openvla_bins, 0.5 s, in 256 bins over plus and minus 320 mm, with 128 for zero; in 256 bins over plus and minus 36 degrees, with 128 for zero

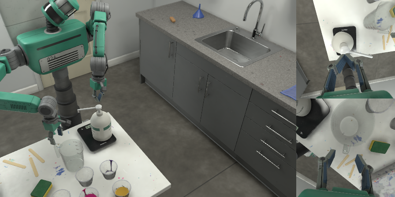R -470 204 1451, -1 78 63, -31 60 -74, 56. L -271 7 1534, -10 82 56, -75 31 -59, 0. Base. Camera 2040, 1 -78 -63

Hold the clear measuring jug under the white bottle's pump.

128 138 135 128 128 128 123 128 128 128 128 128 128 0 128 128 128
